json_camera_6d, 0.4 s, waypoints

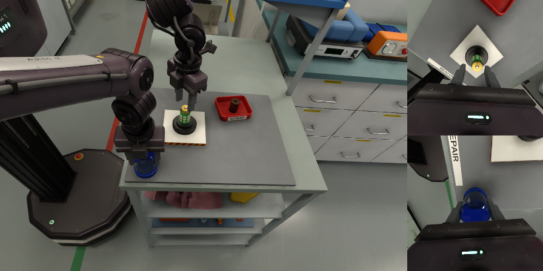R -160 67 597, -12 61 79, 99 0 14, 57. L -55 -99 651, -11 61 79, 67 63 -39, 44. Base. Camera 1436, 11 -61 -79
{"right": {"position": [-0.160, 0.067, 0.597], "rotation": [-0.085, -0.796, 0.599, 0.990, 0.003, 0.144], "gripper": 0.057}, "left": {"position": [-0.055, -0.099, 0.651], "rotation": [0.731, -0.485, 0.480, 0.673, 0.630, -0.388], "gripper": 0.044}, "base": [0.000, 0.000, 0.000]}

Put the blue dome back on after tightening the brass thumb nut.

{"right": {"position": [-0.115, -0.024, 0.576], "rotation": [-0.440, -0.744, 0.503, 0.891, -0.291, 0.349], "gripper": 0.049}, "left": {"position": [-0.119, -0.216, 0.697], "rotation": [0.470, -0.666, 0.579, 0.876, 0.434, -0.212], "gripper": 0.044}, "base": [0.000, 0.000, 0.000]}
